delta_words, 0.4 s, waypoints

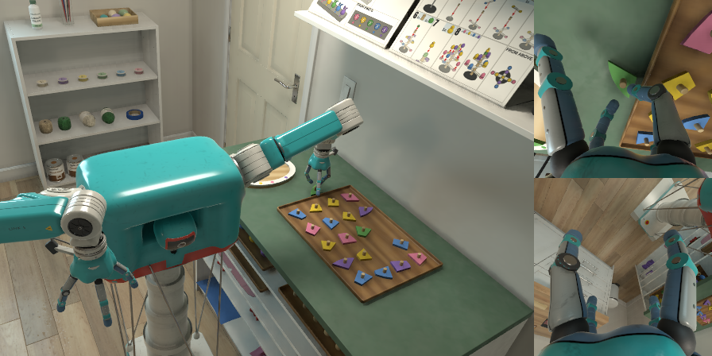R -278 772 650, 0 100 0, 87 0 49, 126, tips 0 -73 123, 72 0 123, 0 72 123, -72 0 123. L 288 1040 1504, 0 100 1, 100 0 -2, 21, tips 0 17 123, 95 0 110, 0 -17 123, -92 0 112. Base. Camera 1094, 5 57 82, 100 -9 0

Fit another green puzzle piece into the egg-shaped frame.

R right 0i500500500m500500500r500500500 L right 3 down 16 away 4 ccw 1 close 1t500500500i501500499m500500500r496500496 B500500500
